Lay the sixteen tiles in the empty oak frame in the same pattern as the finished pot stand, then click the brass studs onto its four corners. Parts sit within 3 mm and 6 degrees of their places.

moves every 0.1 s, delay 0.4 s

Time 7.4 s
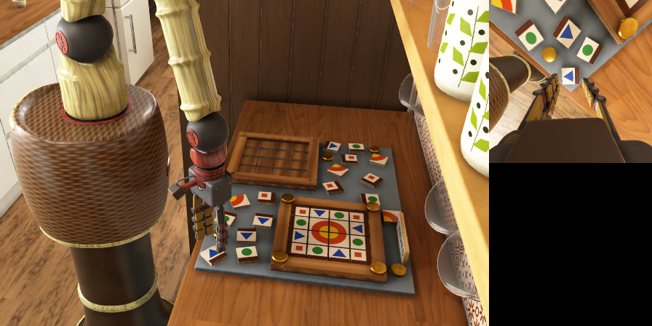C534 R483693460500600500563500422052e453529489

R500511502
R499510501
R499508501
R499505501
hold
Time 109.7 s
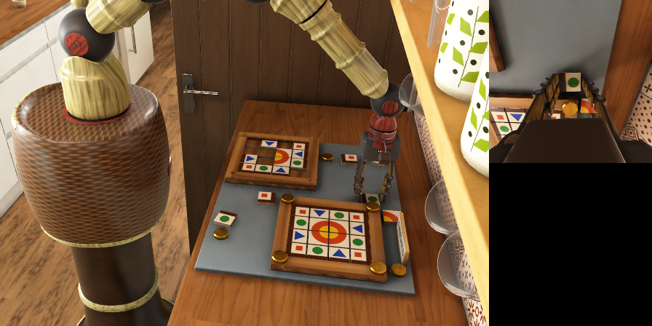C534 R586702513500600500600500493052e505566524

hold
hold
hold
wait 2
R498497500
R499493500
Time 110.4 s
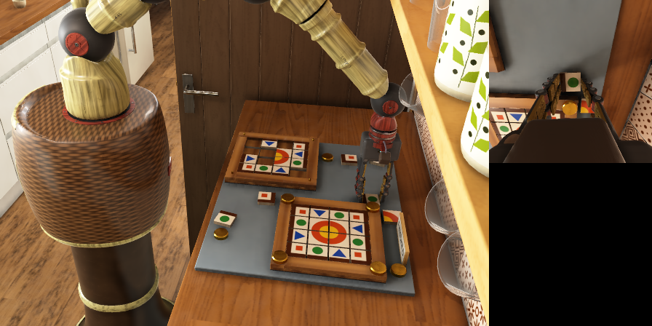C534 R586702513500600500600500493045e505566524

R499488500
R497482501
R494478503
R487477509
R478480515500501501500
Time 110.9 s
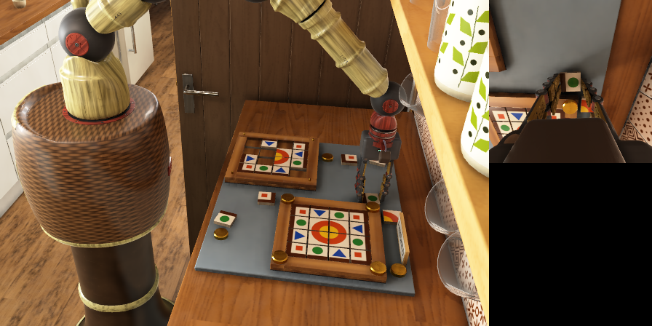C534 R586700513500600500600500493045e504564524

R468487522
R461493528500501500500
R455497531
R454498532501501501500
R453498532501502501500
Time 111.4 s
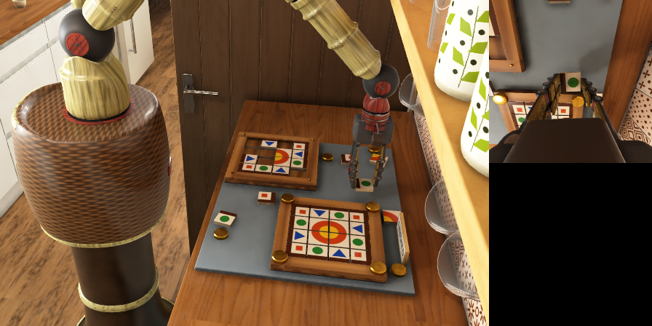C534 R577691519500600500600500492045e498552527

R453499532
R453498532500501501500
R453498532500501501500
R454498532501501501500
R454498531501501501500
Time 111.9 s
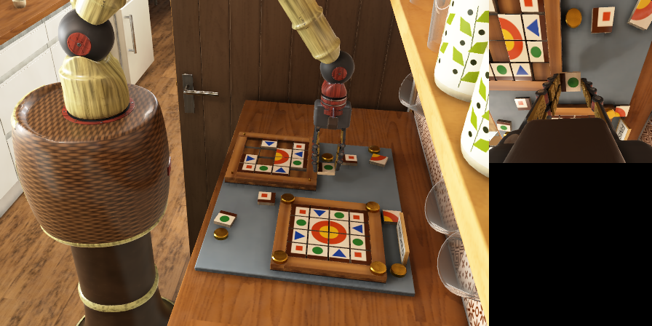C534 R550691539501600499599499489045e486539536

R454498531501502501500
R453499531
R455500530501501500500
R458502528
R466504523500501501500
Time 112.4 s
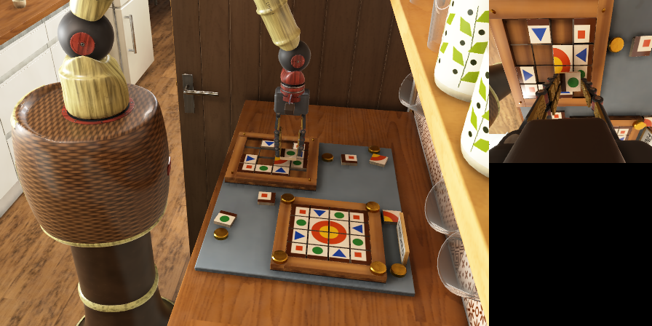C534 R525690556500600499599500487045e475531547

R474506517
R485506510
R492505504
hold
R499500499501500500500
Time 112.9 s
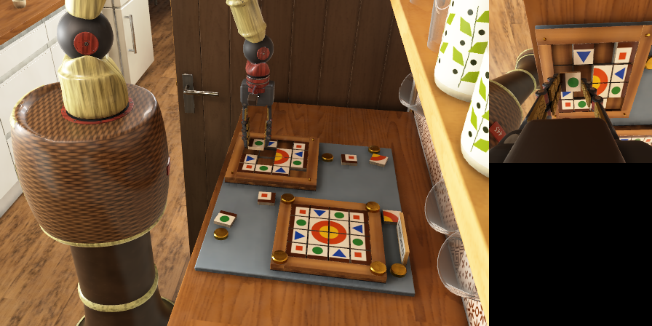C534 R508693569500600499599500485045e467528556

hold
hold
hold
hold
hold
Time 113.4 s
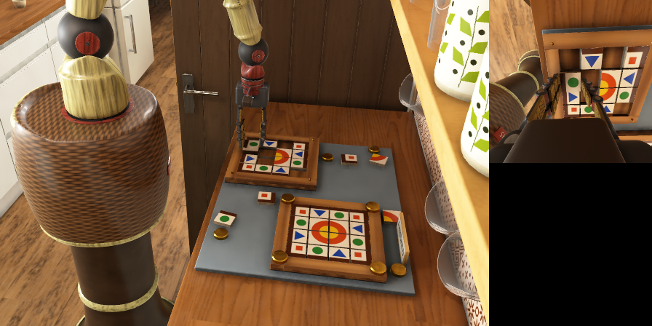C534 R506695570500600500599500485045e467529557

hold
R499499498
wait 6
R499500498
R500503498
R500505498500501500500
R499504499
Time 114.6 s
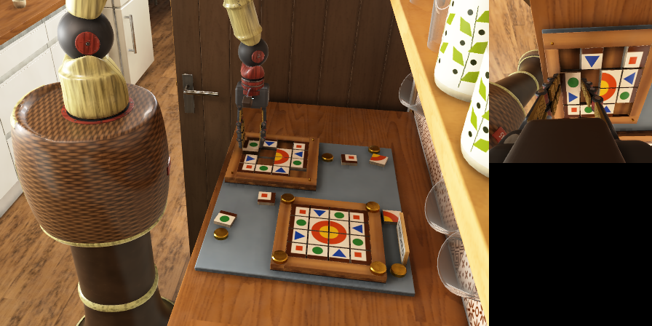C534 R506695570500600500599500485045e467530557

R498503499
R498502499
R498501499
hold
hold
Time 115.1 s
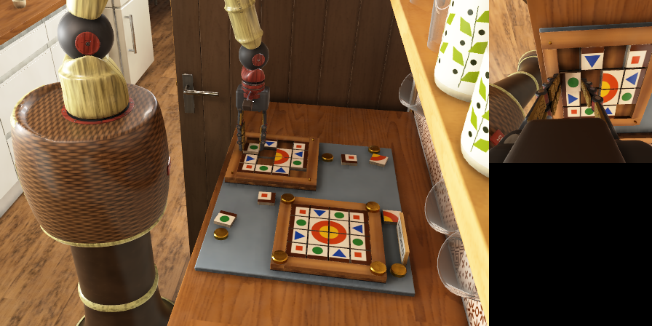C534 R507698570500600500599500484045e469532557

hold
R499498499500500499510
R499498499500500499507
R499498499500500500500
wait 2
R499499499
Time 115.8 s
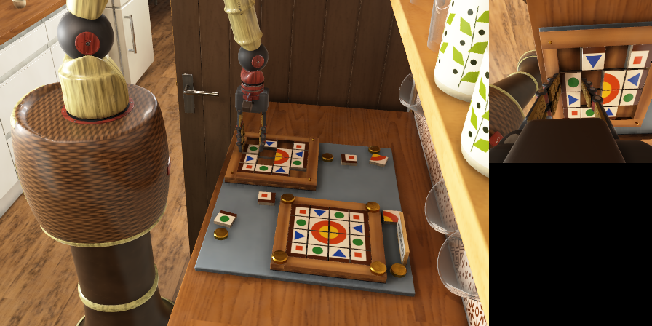C534 R506698570500600500599500485045e469532557

R499497499
R499493499
R499489498
R498487496
R496487490
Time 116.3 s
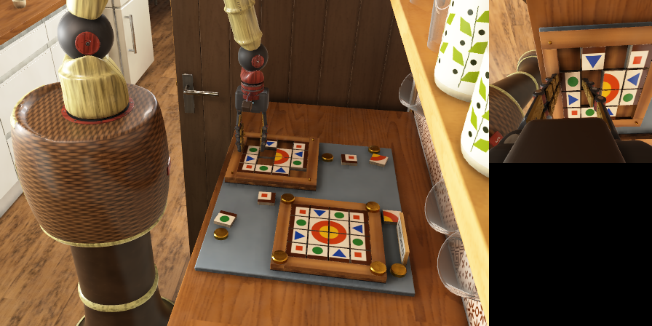C534 R506698570500600500599500485052e469532557

R495489482500501500500
R493493471500503500500
R491496460500504500500
R489498453500504500500
R488499450500504500500
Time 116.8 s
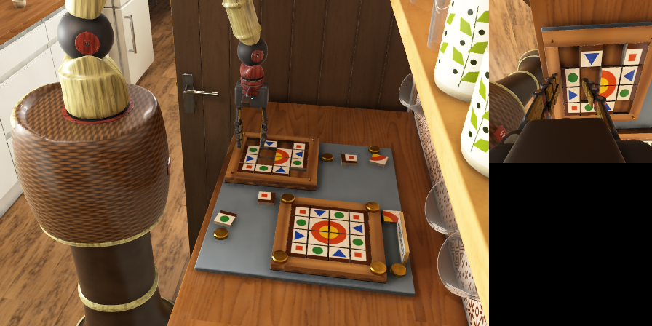C534 R506693567500600500599500484052e466527554

R488498450500504500500
R488498449499504500500
R487499449499504500500
R487499449499504500500
R488499449499504500500
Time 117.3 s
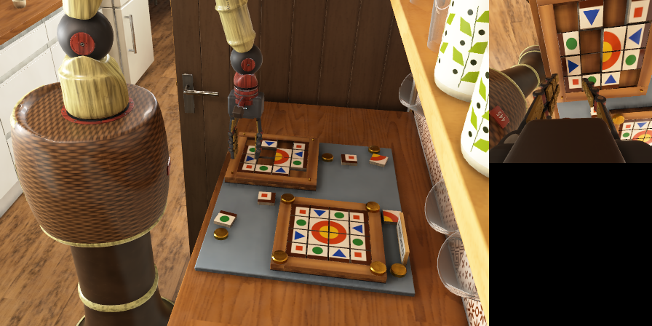C534 R500692542500600501597500477052e464525539

R488499448499504500500
R488500449499504500500
R489501452498504500500
R490504458498503501500
R492506467499502501500
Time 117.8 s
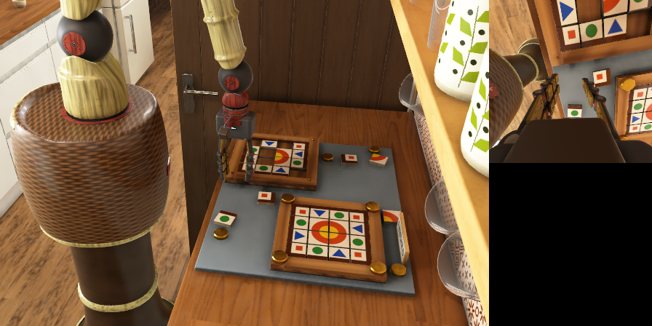C534 R495692517500600501595500470052e461524522

R494507478499502500500
R497506488
R498503496
R499501499
hold
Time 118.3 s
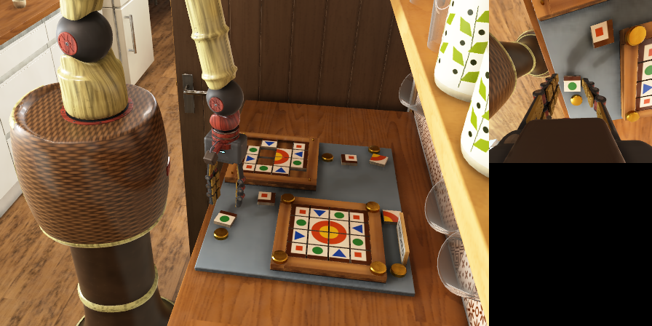C534 R490694495500600501594501465052e460527509

hold
hold
hold
hold
R499499502
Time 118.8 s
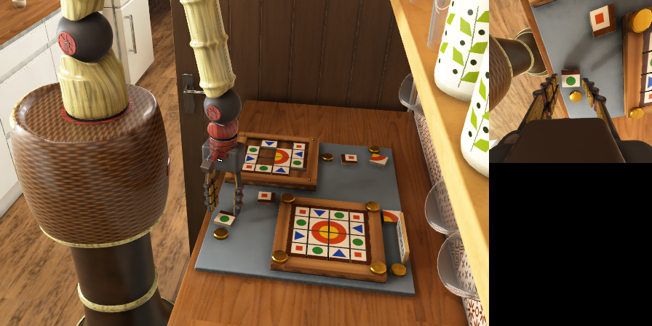C534 R489696493500600500593500464052e460528507

hold
hold
hold
hold
hold
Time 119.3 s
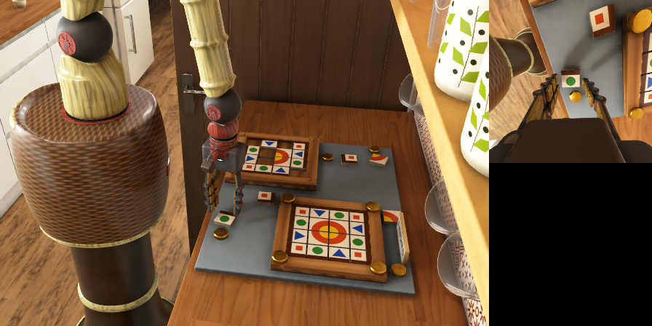C534 R489696493500600500593500464052e461528508

hold
R499502500
R499506500
R499510500
R499511500
R498509500
R499504500
R499501501
hold
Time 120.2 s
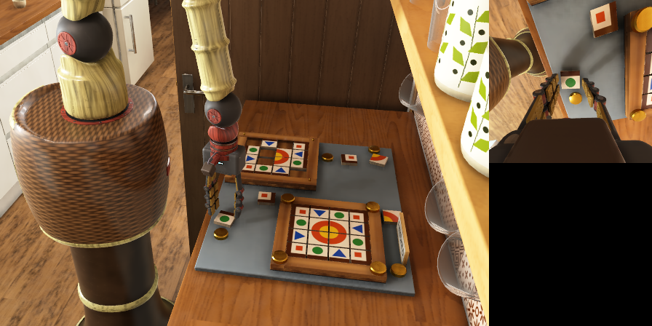C534 R489701493500600500593500464052e463532506

hold
hold
R499498500500500500485
hold
hold
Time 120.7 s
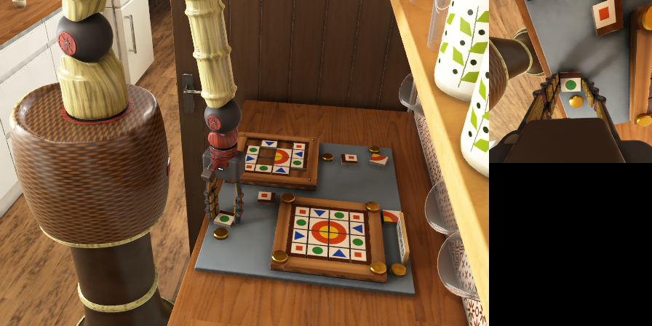C534 R489702493500600500593500464052e464533506

hold
hold
hold
hold
hold
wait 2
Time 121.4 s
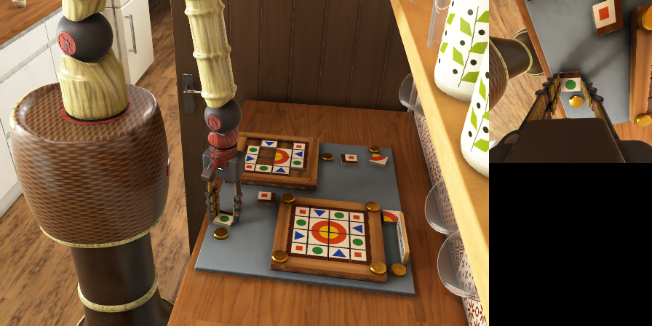C534 R489702493500600500593500464045e464533506

R499496501
R499492501
R500486501
R501480503
R503477509500499500500
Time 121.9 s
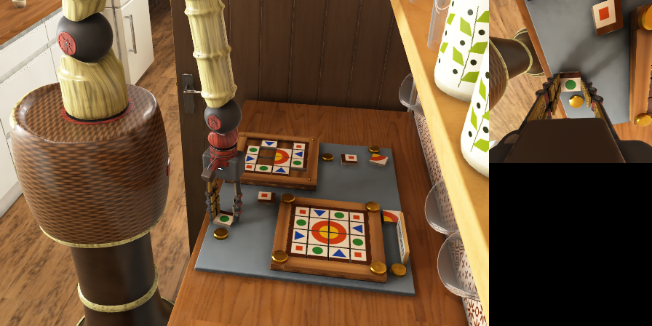C534 R489702493500600500593500464045e464532506

R507478518
R513483529500498500500
R518491539500497500500
R522496545501496500500
R524498548501496500500
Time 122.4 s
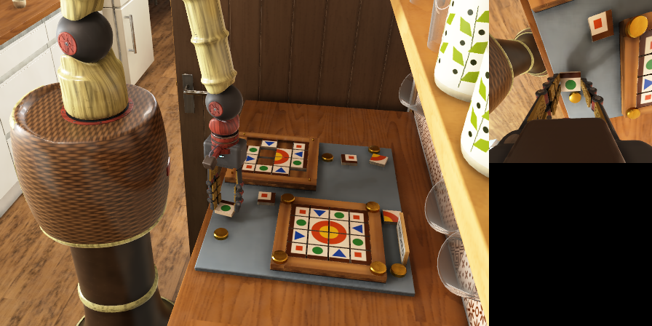C534 R492692498500600500594500465045e459525511

R523499550501497500500
R523499550501497500500
R523499550501496499500
R524499550502496499500
R524499549502496500500
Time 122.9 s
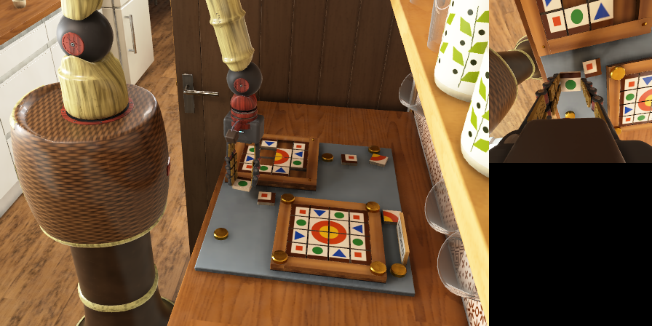C534 R503690520500600499596500471045e464525527

R524499549501496500500
R524499549501497499500
R524499549501497499500
R524500548502496500500
R523501546502496500500
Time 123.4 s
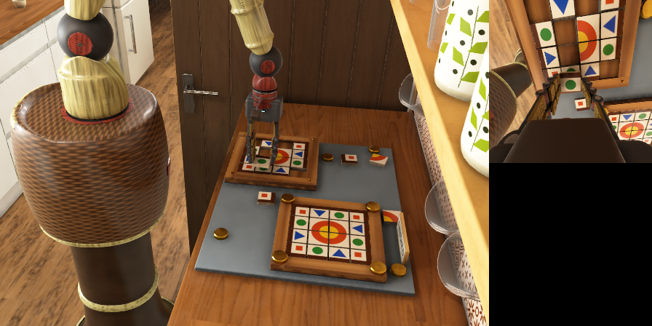C534 R518690550500600499598500478045e470528543

R520503540501497499500
R516505531501498499500
R510507520
R505505510501499500500
R501503503
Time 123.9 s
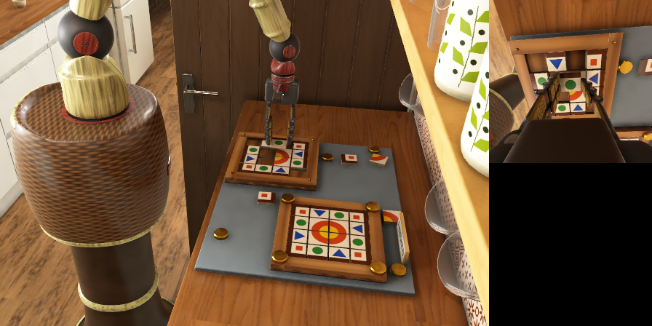C534 R530692574500600499599500484045e476533557

hold
R499499499
hold
hold
hold
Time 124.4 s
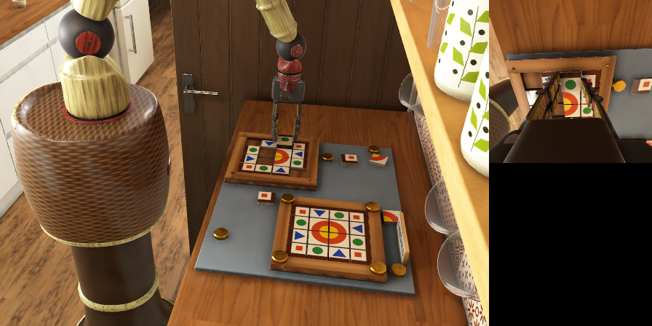C534 R532694578500600500599500485045e478537560

hold
hold
R499498498
R499498497
hold
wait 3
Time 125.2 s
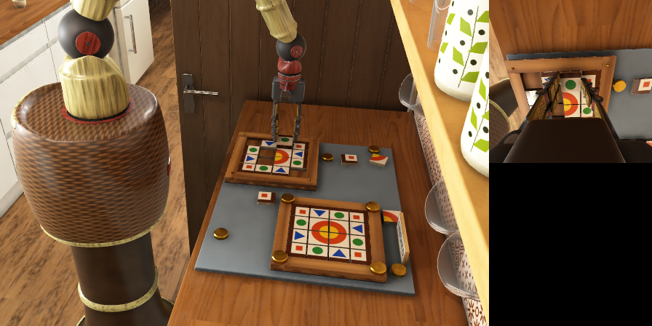C534 R532694578500600500599500485045e478537560

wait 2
R499501499
R499503498
R499504498
R499504499
R499504499
R499503500
R499501500
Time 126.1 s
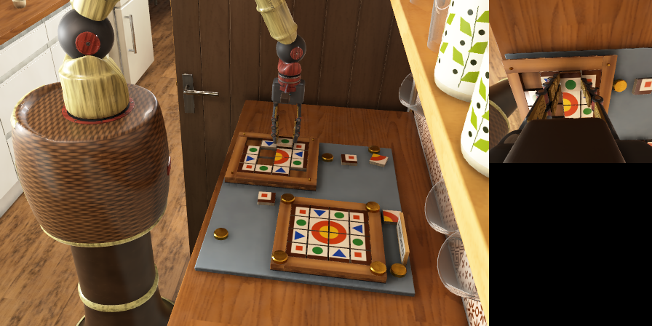C534 R533696578500600500599500485045e479538560

hold
hold
R499498499500500500510
R499498499500500500507
hold
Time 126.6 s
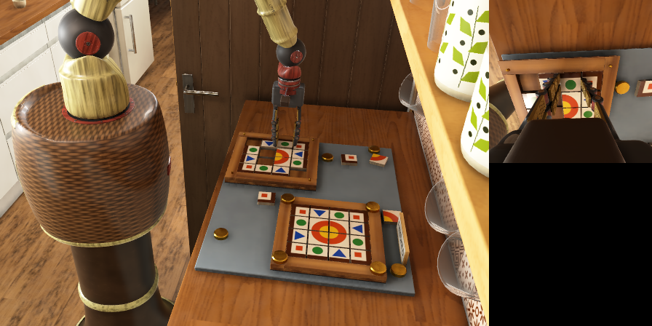C534 R533698578500600500599500485045e480540561

hold
hold
hold
hold
R499495499
R499491499
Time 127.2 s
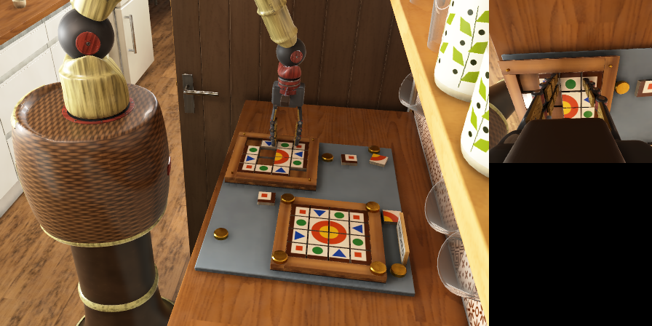C534 R533698578500600500599500485052e480540561

R501487499
R504486498500501500500
R513488495500502500500
R523491493500503500500
R535495491500505500500
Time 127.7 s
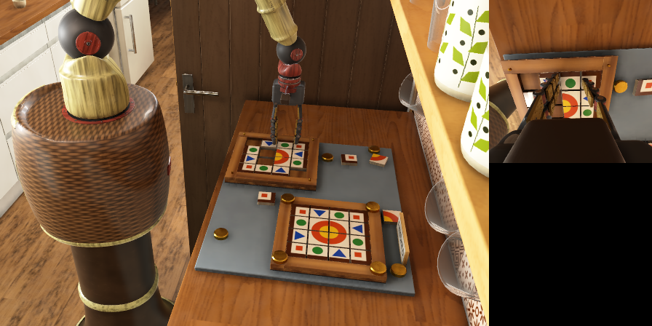C534 R533695578500600500599500485052e479538560

R544498490500506500500
R550499488500506500500
R552499488500507499500
R552498488500507499500
R551498488500507499500
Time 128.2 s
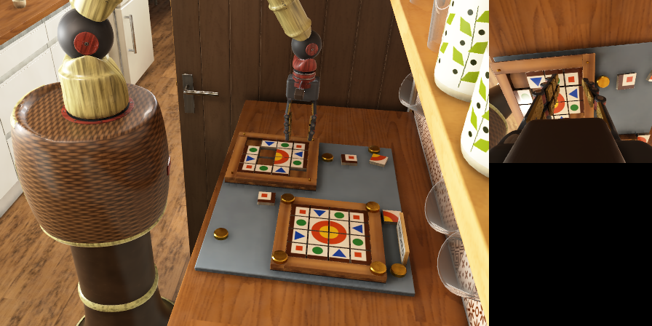C534 R551692574499600500597501477052e485541557

R552498487500507499500
R552499487500507499500
R550500488500507498500
R546502489500506498500
R538504491500505499500
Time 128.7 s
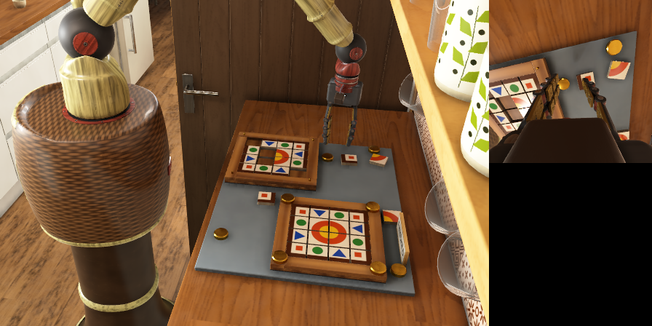C534 R577692569499600500594501466052e498555554

R528505493500504499500
R515505495
R506503497
R501501499
R499500499
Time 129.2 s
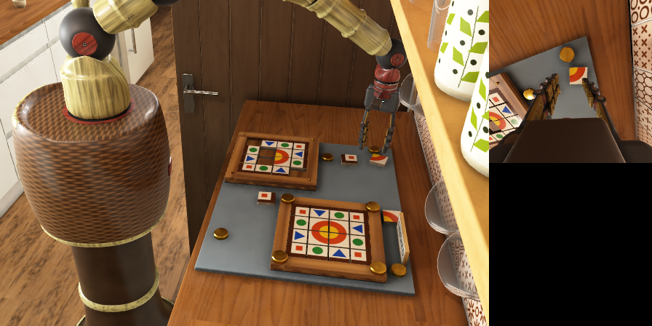C534 R601695563499600500590501456052e509573551

hold
hold
hold
hold
hold
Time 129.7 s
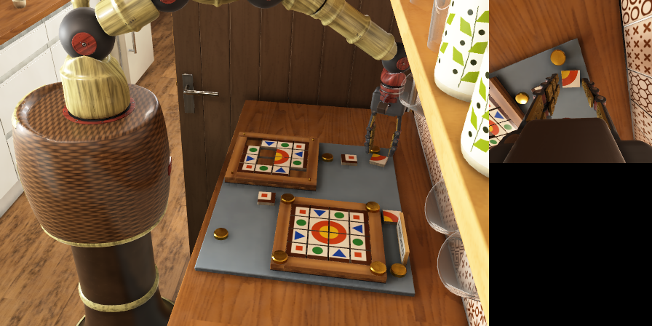C534 R602696563500600500590500456052e510576550

hold
hold
R498498499
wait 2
R498502499
R498506498
R498509498500501500500
R499509498
R498508498
R498505499
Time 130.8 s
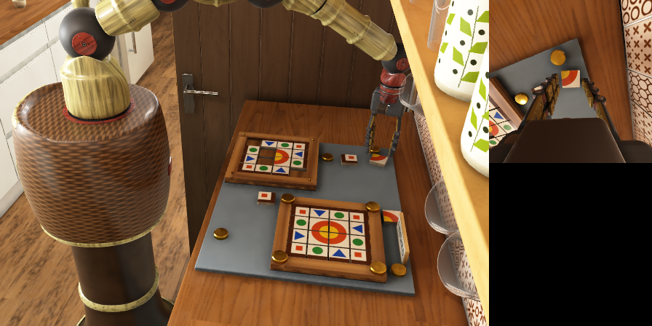C534 R602698563500600500590500456052e510577550

hold
hold
R499498499
hold
R499498499500500500485
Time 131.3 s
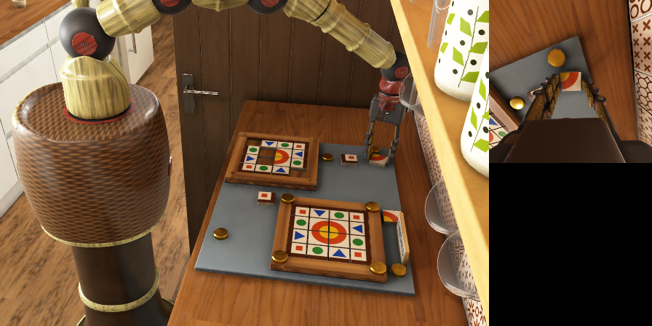C534 R602702563500600500589500455052e511580550

hold
R498498499
hold
hold
hold
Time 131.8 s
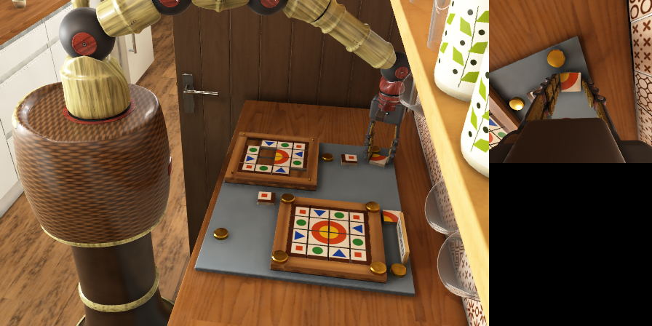C534 R602702563500600499589500455052e511580550

hold
hold
hold
R498493498
R498488498
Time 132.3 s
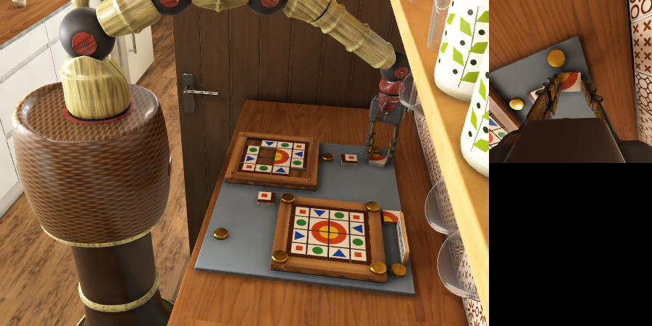C534 R602702563500600499589500455045e511580550

R496481499501501499490
R490478499500503500500
R478476497500508500500
R467479496500513500500
R460486496500517501500
R456493496500518501500
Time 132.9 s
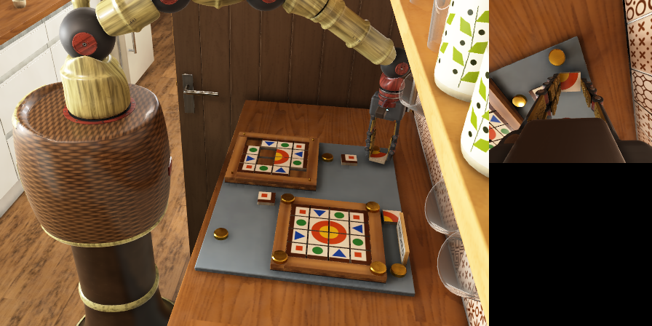C534 R601697563500600500589500454045e509573550

R455497496500518501500
R456498495500518501500
R456498495500519501500
R455498496500519501500
R455498496500518501500
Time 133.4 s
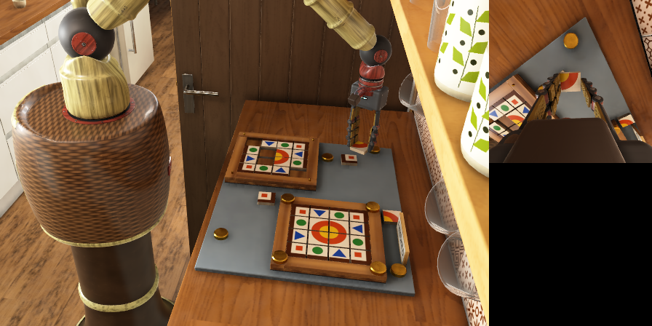C534 R582690561501600500573499432045e498554549

R455498495500518501500
R455498495500518501500
R456498495500518500500
R455498495500518500500
R455498496501519501500
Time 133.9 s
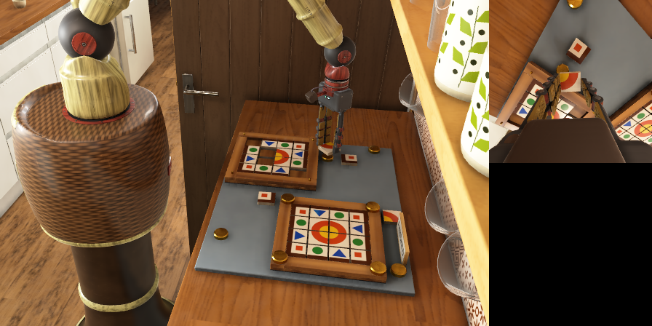C534 R559690559501600500545499411045e488542549

R455499496501519501500
R456502495500518501500
R459504495500516501500
R464505496500515501500
R475506497500510501500
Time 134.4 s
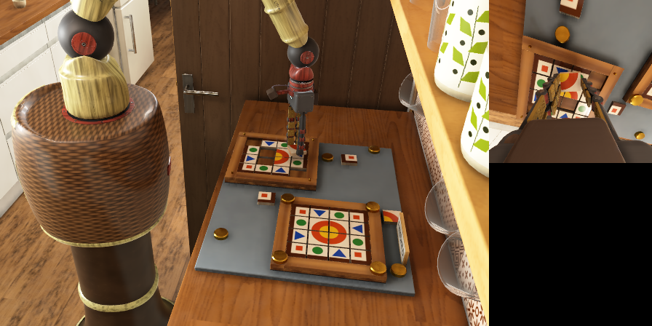C534 R535690557501600500512500401045e477533548

R486505498500505501500
hold
R498500499500501500500
hold
hold
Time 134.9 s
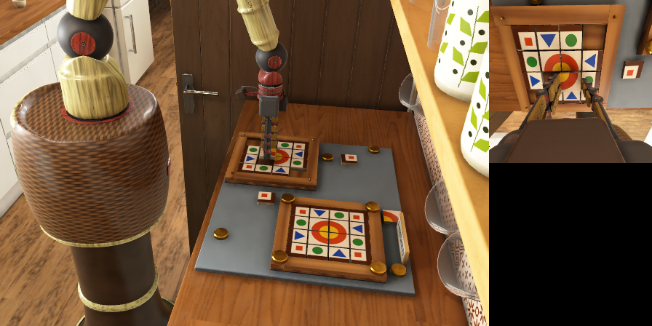C534 R517694556500600500486500401045e472531548

hold
hold
hold
hold
hold
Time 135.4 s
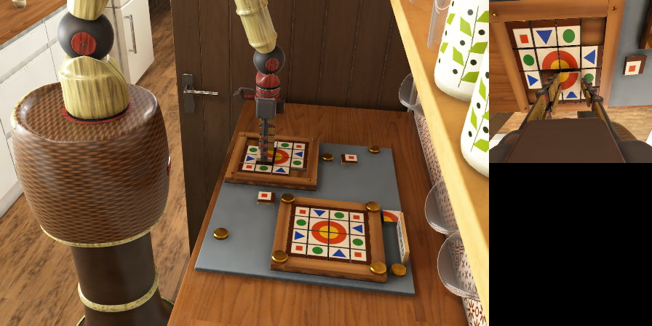C534 R516694556499600500485500401045e472531548

R500499499
hold
hold
hold
hold
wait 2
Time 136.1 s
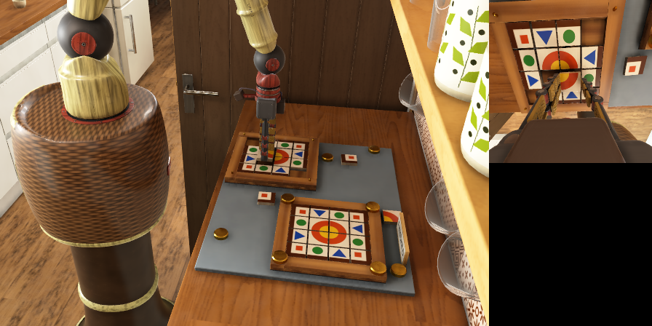C534 R517694556499600500485500401045e472531548

R499501499
R500504498
R500505498
R499504498
R499503499500500499500
R499503499
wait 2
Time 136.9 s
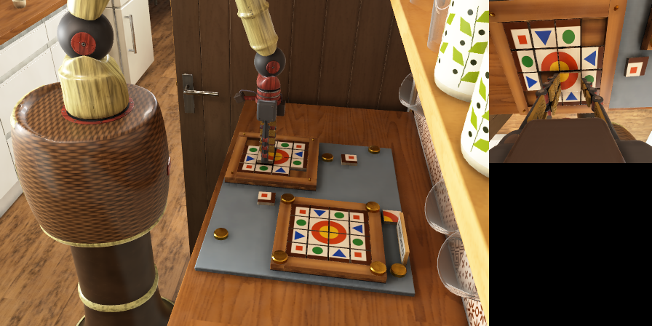C534 R517697555499600500485500401045e474533548

hold
R499498499500500500510
R499498499500500500507
hold
hold
hold
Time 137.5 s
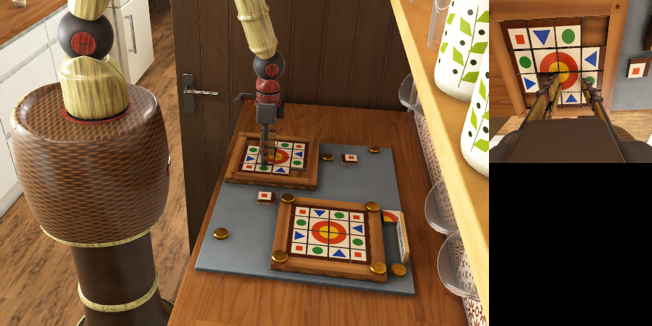C534 R517698555500600500485500401045e474534548

hold
hold
R499495499
R499492499
R499488497
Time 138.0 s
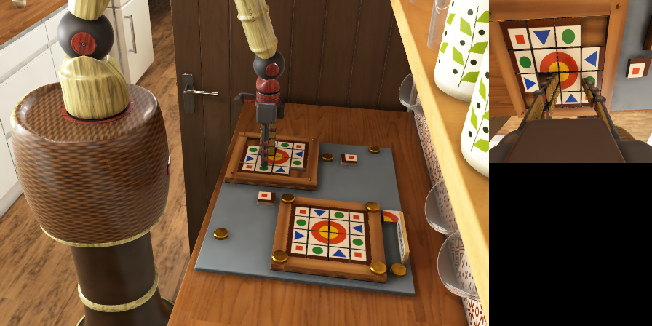C534 R517698555500600500485500401052e474534548

R498486494
R499487487
R499491478500499500500
R499495468
R498498460500499500500
